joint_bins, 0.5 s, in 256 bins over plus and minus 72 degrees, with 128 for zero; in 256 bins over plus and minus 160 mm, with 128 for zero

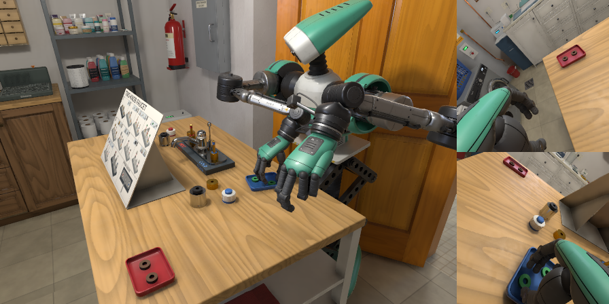R joints 107 -4 -95 104 62 -101 118, 389 145 30, -1 2 -100, 98 -20 -2, 30, tips 15 24 124, 24 70 125, 7 70 126, -10 40 66, -22 39 59. L joints 121 81 -90 101 -103 76 -148, 545 429 172, 0 0 -100, -98 -21 0, 40, tips 14 -19 124, 24 -74 125, 7 -74 125, -10 -40 66, -21 -39 59. Torso joints 184. Base. Camera 904 801 519, -43 -79 -43, -87 49 -3

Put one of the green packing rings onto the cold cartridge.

122 128 129 128 122 126 127 81 128 128 128 128 128 128 127 128 127 128 128 128 128 128 128 128 128 128 128 128 128 128 107 128 128 128 128 128 128 128 128 128 128 128 128 128 128 128 128 128 128 128
